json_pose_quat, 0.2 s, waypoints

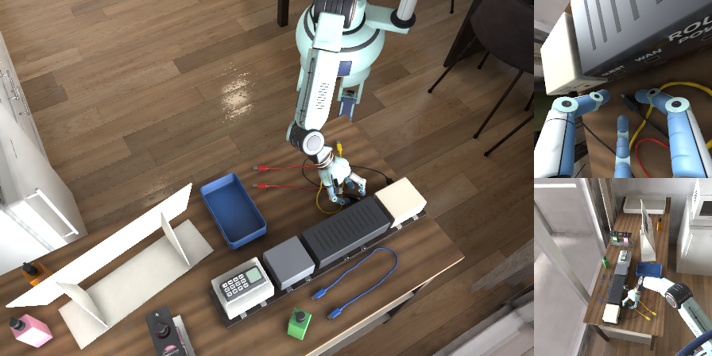R 591 174 38, 5 64 -77, -7 -77 -64, 43, tips 0 -30 147, 25 14 146, -26 15 147. Base. Camera 1274 105 1190, -49 -14 -86, -28 96 0
{"arm": {"position": [0.591, 0.174, 0.038], "rotation": [0.339, -0.940, 0.043, -0.010], "gripper": 0.043, "thumb": [0.000, -0.030, 0.147], "index": [0.025, 0.014, 0.146], "middle": [-0.026, 0.015, 0.147]}, "base": [0.000, 0.000, 0.000]}

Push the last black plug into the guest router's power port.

{"arm": {"position": [0.589, 0.173, 0.036], "gripper": 0.032, "thumb": [0.000, -0.024, 0.145], "index": [0.018, 0.010, 0.144], "middle": [-0.019, 0.011, 0.145]}}
